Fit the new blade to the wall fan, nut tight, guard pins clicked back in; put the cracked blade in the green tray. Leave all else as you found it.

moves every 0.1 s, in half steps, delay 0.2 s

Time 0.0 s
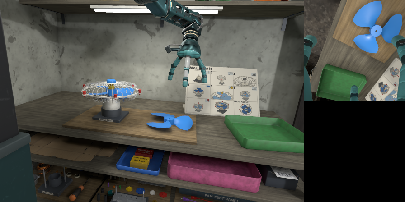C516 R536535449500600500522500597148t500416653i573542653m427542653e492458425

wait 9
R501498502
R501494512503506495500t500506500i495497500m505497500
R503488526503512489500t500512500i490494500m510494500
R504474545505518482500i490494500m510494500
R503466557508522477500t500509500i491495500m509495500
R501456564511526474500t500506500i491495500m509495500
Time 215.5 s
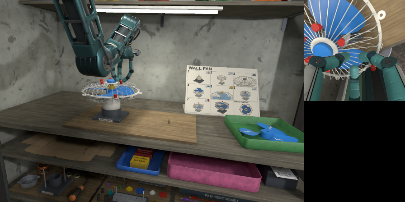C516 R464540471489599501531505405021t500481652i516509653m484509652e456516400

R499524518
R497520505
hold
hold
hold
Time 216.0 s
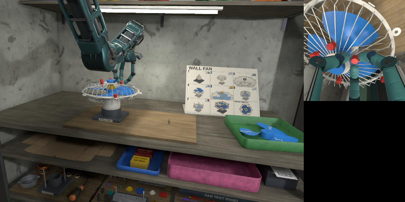C516 R464544482482598503530509405021t500481652i516509653m484509652e459513406

R500502500t500505500i495497500m503498501
R500502502
Rt500505500i495497500m504498500
Rt500505500i495497499m505497499
Rt500501500i498499499m502499499
Rt500511494i485491490m515491491
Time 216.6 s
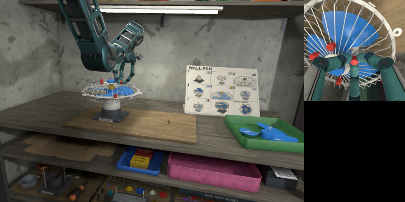C516 R464544482482598504530509405014t500485653i513507653m486508653e459513405

Rt500522486i472484478m528484479
Rt500530479i464479467m536479467
Ri465480469m535480469
Rt500527481
hold
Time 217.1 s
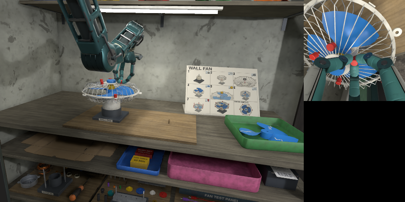C516 R464544482482598504530509405008t500488651i510506651m488507652e459513405

hold
R516494497500500498500
R533490494499500496500
R557490490499500492500
R572496485496500491500
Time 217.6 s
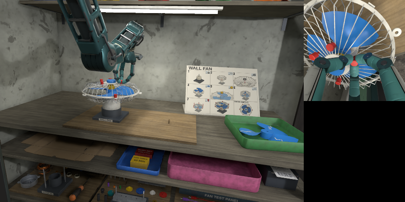C516 R465544482483598503530509405008t500489651i510506651m488507652e459513406

R582500483494500489500
R578506484494500489500
R555518490496500491500
R528532495
R509530496
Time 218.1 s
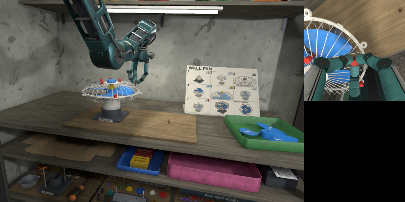C516 R481543479490599501531504405008t500489651i510506651m488507652e466510407

R502518500
R498508500
R498504500
R500502500
hold
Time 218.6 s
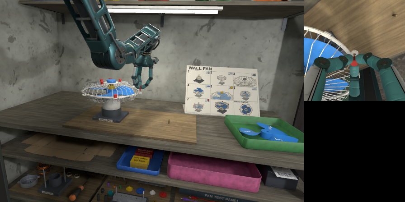C516 R487549477493600499531502405008t500489651i510506651m488507652e466511406

hold
Ri466481471m536480469
R500500500
R500504500
R500510500
R498514500i466482470
R498514500
R500512500
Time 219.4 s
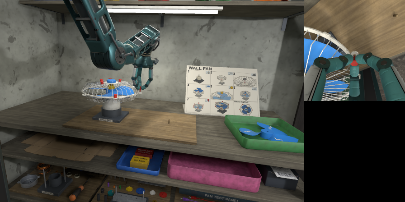C516 R487550478493600500531502405008t500489651i510506651m488507652e466511405

R500510500
R500510500
Ri466482471
Ri466482471
Ri466482470
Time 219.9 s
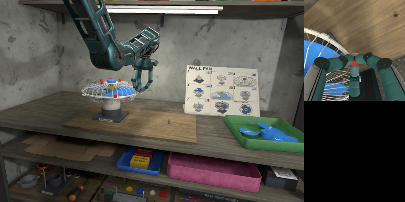C516 R487552478493600500531502405008t500489651i510506651m488507652e466511405

Ri466482470
R500512500i466482470
R500522500i466482470
R500526498i466482471
R500528498i466482471
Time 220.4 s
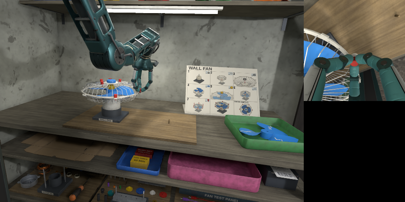C516 R487552478493600500531502405008t500489651i510506651m488507652e466511405

R500522500i466482471
Ri466481470
R500514500
R500508500
R500506500
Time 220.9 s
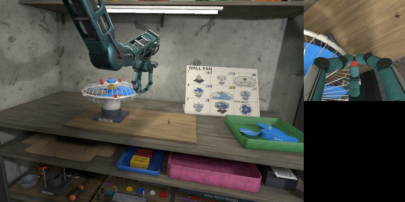C516 R487554478493600501531503405008t500488651i509505651m488507651e466511405

hold
hold
hold
R500508498t500515492i481489487m520489487
Rt500501500i499500500m501500500
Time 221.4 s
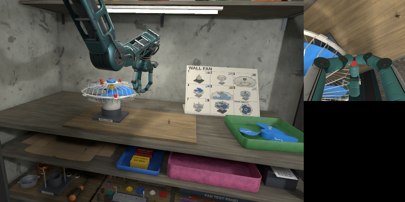C516 R487554478493600500531502405008t500488651i509505651m488507651e466511405

Rt500499500i501500500m499500500
Rt500499500i501501500m499501500
R498506500t500499499i501501499m499501500
R498502500t500498499i502501499m498501500
R498498500t500497500i502501500
R500494500m497502500
hold
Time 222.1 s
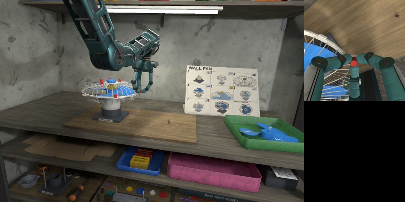C516 R487554478493600500531502405013t500485651i512507651m486508651e466512405

R500496498t500501500
Rt500499501i502501501m499500501
Rt500498501i503502501
R500498500
R500480500
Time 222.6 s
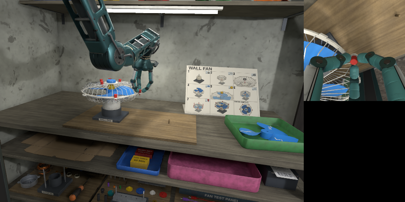C516 R487553478493600500531502405018t500483651i514508652m484509652e466512405

R496458503
R479444516498500500500
R457444530496500501500t500499500
R433460547494500501500
R417480558492500501500
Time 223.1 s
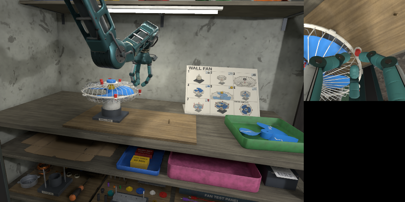C516 R484544480493600499531501405021t500482652i516509652m484509652e466510407

R412490561492500501500
R419494556492498501500
R440506539
R463518521498500500500
R483522507
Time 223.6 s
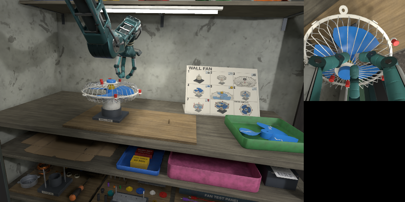C516 R463540494492599492532495405022t500481652i516509652m484509652e459503420

R494518501
R500512498
hold
hold
hold
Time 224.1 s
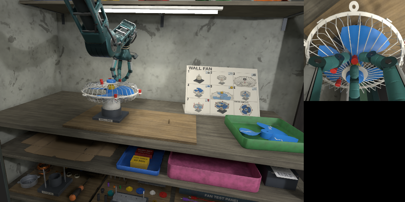C516 R460544495492599491531494405022t500481652i516509652m484509652e456503421

Rt500504500i496498500m504498500
hold
Ri496498500m504498500
Rt500504500i496497500m504498500
Ri496497500m504498500
Rt500502501i500500499m499500500
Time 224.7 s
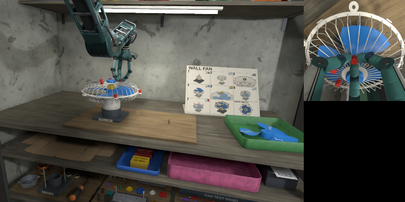C516 R460544495492599491531494405014t500484652i513508652m487508652e456503421

Rt500510495i485492491m514492491
Rt500521487i472484479m528484479
Rt500529479i464479467m536479467
Rt500527481i465480469m535480469
hold
hold
